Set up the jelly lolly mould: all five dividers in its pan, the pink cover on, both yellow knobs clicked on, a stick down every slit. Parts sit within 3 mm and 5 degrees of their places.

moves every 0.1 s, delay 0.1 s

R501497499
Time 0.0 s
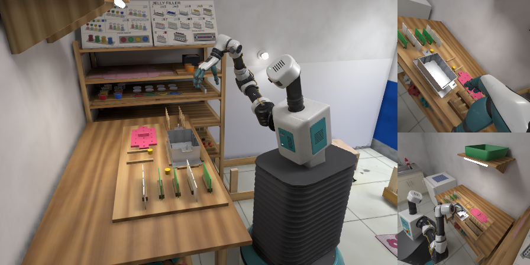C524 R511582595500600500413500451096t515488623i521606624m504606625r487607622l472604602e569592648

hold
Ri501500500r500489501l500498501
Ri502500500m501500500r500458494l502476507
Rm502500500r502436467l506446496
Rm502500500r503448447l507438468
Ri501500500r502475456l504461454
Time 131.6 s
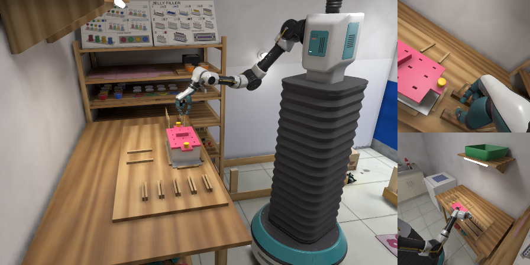C524 R479621596503599487402500480001t516534623i516557624m506544573r490541565l479539559e575587638

R500509500
R499515500t499501501i500498501r500500501
R499517500t500505500i501494500
R500513500t500506500i501493500
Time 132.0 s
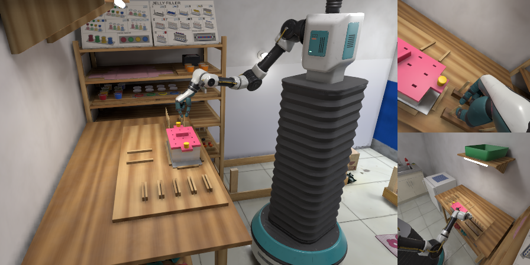C524 R479624596503599487402500480001t515534625i516557626m506544574r490541566l479539559e576587637

R501506501t500505500
Rt500504500
R501498500t501505498i501495499m500500499r500500499
Rt501509496i501491497m500500497r500500497l501500497
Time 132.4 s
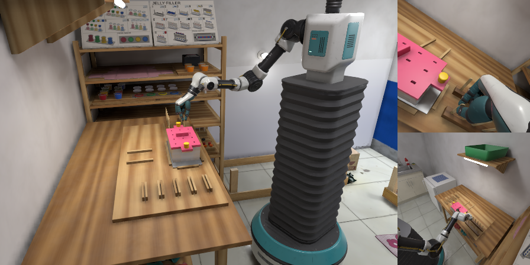C524 R479628596503599487402500480000t515538625i517553626m506544574r490540566l479539560e576588636

Ri501490496
R501494499t501510497i502490497m500500497r500500497
R501486499m500500497r500500497l501500497
R501472500m500500497
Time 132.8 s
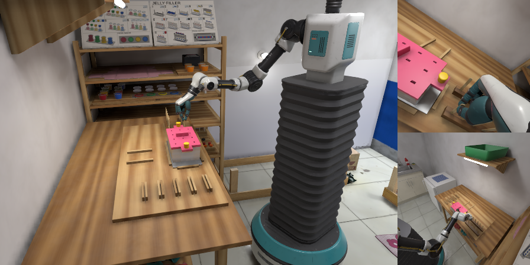C524 R479628596503599487402500480000t515539624i517551625m506544572r490540563l479539557e576588636

R501457500m500500497r500500497
R501446498m500500497r500500497l500500498
R502441496
R504448488m500500497r500501497l500501498
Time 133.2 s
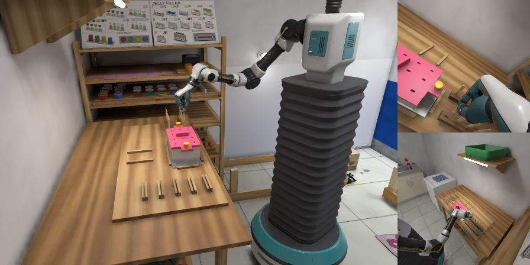C524 R478614596502599487402500481000t515539625i518551626m506544568r490540560l479539554e573585640

R507460474499501500500
R510476459499502500500t502510497i500491497m500500497l500501499
R513488446499503501500
R514496440499503501500m500501498r499501499l500501499
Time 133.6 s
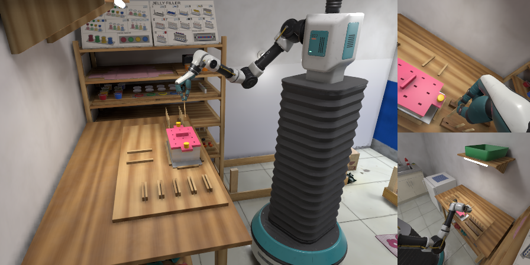C524 R481598588502599486402499482000t515539625i518551626m506544565r490541557l479540552e569584632

R515500438499503501500
R514499439499503501500
R515499439499503502500r500502499l500501499
R515499439499503502500
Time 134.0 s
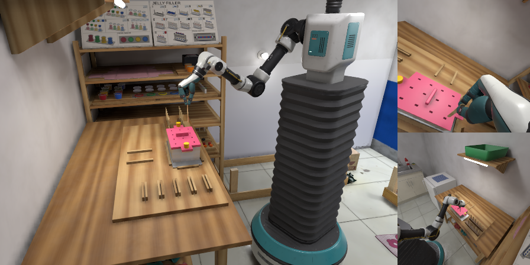C524 R485597564500599484401498486000t515539625i517551625m506545563r490542557l478541551e574589605

R515500439499504502500
R514500443
R513501448499503501500
R510504461499502501500
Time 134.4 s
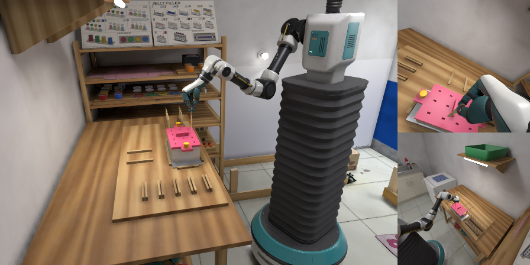C524 R491598540497598483401495491000t515539625i517551625m506545563r490543556l478542550e582586582

R507509476
R504510489500501501500
R502506497
hold
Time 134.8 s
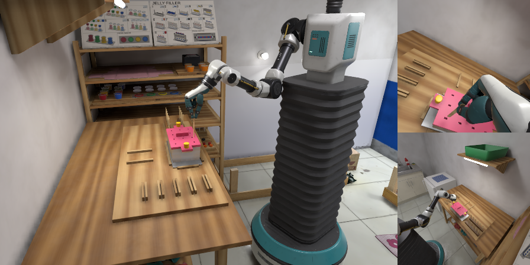C524 R493601529496598482400495493000t515539625i517551625m506545563r490543556l478542550e585584575

hold
hold
Rt503510496i501492497l501500501
hold
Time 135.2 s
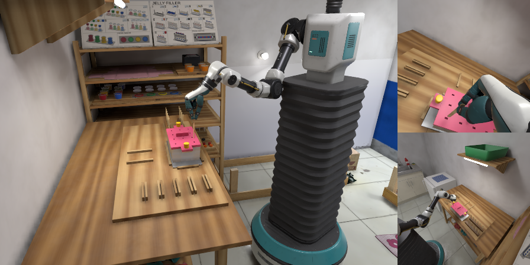C524 R493602529496598483400494493000t515539625i517551625m506545563r490543556l478542550e586584574

hold
Rt502509498i501496499
Rt502510497l501499501
hold
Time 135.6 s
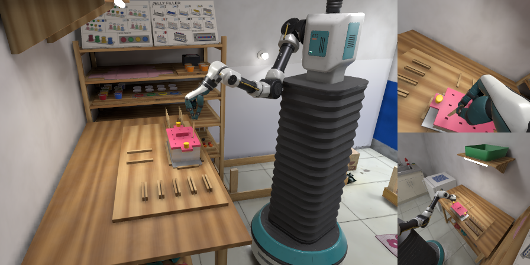C524 R493602529496598482400494493000t515537625i517550625m506545563r490543556l479542551e586584574

hold
hold
hold
R501501499500502500500
R501504498500503501500
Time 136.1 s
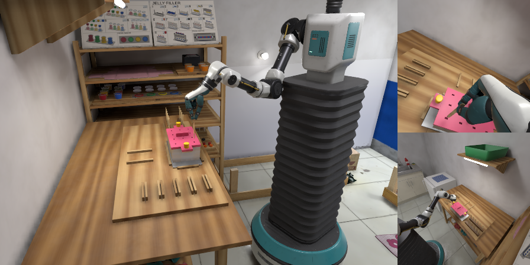C524 R493602529496598483400494493000t515539624i517551626m506545563r490543556l479541552e586584574

R502507498
R502508500501501500500
R502509500
R501510500
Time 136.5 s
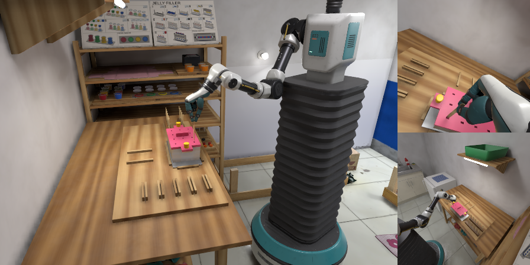C524 R493604528495598483400494496000t515539624i517551626m506545563r490543556l479541552e587585574

R501515500
R501520500
R501527500
R501532500
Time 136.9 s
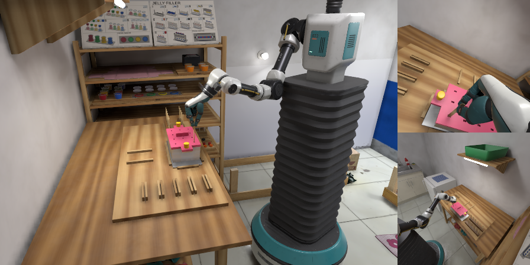C524 R493611529495599484400494496000t515539624i517551626m506545563r490543556l479541552e588586575

R501532500
R501526499
R501517500
R502511500
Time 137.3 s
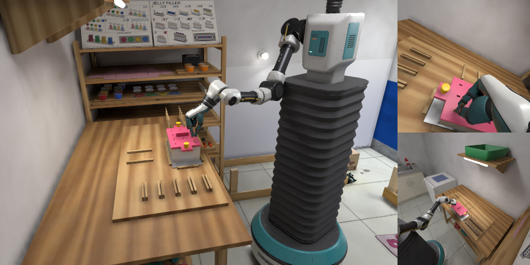C524 R493623528495599483400494496000t515539624i517551626m506545563r490543556l479541552e589587578

hold
hold
hold
Rt501504499i500497499l500500501
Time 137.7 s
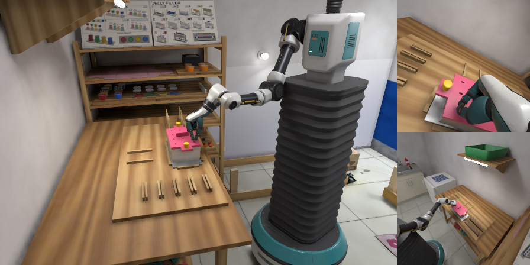C524 R493626529495598483400494496000t515539624i517551626m506545563r490543556l479541552e589588578

Rt500501500i500501500l500500501
Rt500498500i500502500l501500500
Rt500496500i500505501l501500500
Rt500490500i498514501m500499503r500499502l500499501
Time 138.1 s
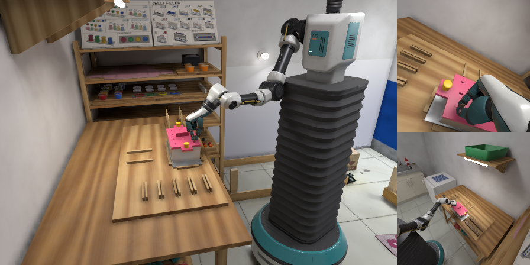C524 R493626528495598483400494496000t515537625i517551626m506545563r490543556l479541552e589588578

Rt500490499i497517500m500499507r500498505l500500503
Rt500495500i497514500m500498507r500499504l500499503
Rt500500499i499503499m500500504r500497504
Rt500502500m500500502r500498504l501498503
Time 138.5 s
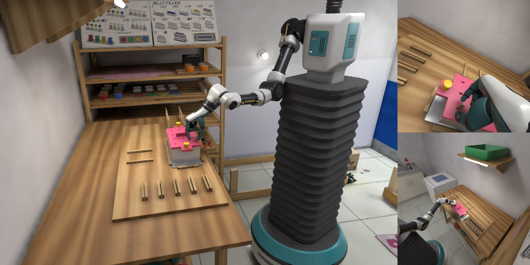C524 R493626529495598483400494496012t515528624i515567626m506543569r490542560l478540555e589588578

Rt500502500m500500502l501498503
Rm500500502
Ri500499500m500500502r500500502l500500502
R500497500m500500502
R498496500m500500502
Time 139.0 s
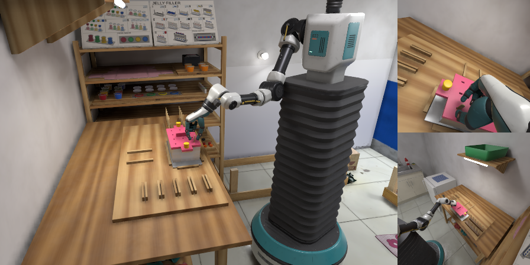C524 R493626529495598483400494496008t515530624i515564626m506543572r490540564l479538558e589588578

R497494500m500500502r500501501l500501501
R497493500
R497490500
R499485500
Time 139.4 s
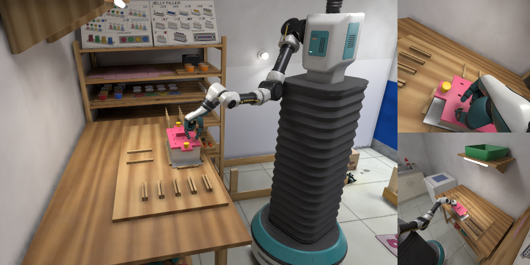C524 R492625529495598483400494496008t515530624i515564626m506543574r490540566l479539559e588587578

R498481504
R495481513500499500500
R488486526502498500500
R481492539503497499500
